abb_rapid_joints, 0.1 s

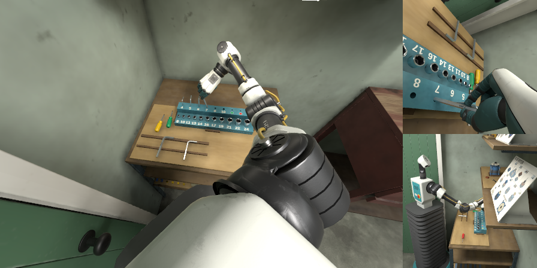R joints 32 50 69 88 -102 -117, 476 -468 135, 43 11 -89, -23 97 0, 0, tips 16 38 124, 16 57 125, 6 44 67, -10 42 60, -21 41 54. Torso joints 447. Base. Head -43 55. Camera 45 -55 658, 42 -38 -83, -68 -74 0
MoveAbsJ [31.9,49.5,69.1,88.0,-101.8,-117.2], vmax, fine, tool0;
g_MoveTo 0.0;
Set_thumb [16.0,38.1,124.0];
Set_index [15.9,56.9,125.2];
Set_middle [6.0,44.4,66.9];
Set_ring [-9.9,41.7,59.9];
Set_little [-21.4,40.5,54.3];
Set_torso [447.1];
Set_base [0.0,0.0,0.0];
Set_head [-42.7,55.4];

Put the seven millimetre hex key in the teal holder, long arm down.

MoveAbsJ [32.9,48.5,67.7,86.7,-101.8,-118.1], vmax, fine, tool0;
Set_thumb [16.6,41.7,122.9];
Set_index [16.1,52.9,123.7];
Set_middle [6.4,44.4,66.5];
Set_ring [-10.0,41.7,59.1];
Set_little [-21.1,40.7,53.9];
Set_base [0.2,0.1,0.0];
Set_head [-42.6,55.2];
